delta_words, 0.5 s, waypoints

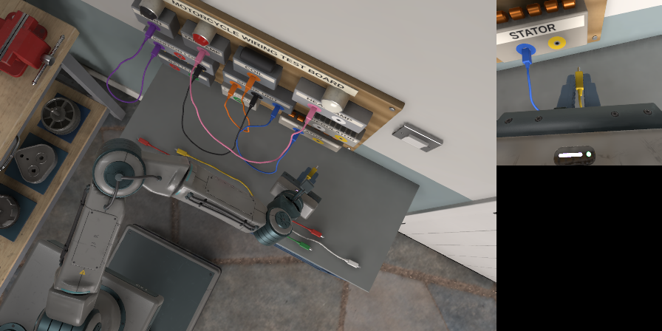R 161 1213 167, 47 65 60, 80 -1 -61, 11. Base. Camera 1335, 0 99 16, 100 0 0

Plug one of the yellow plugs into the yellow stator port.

R right 4 away 50 ccw 9 close 11 B500500500
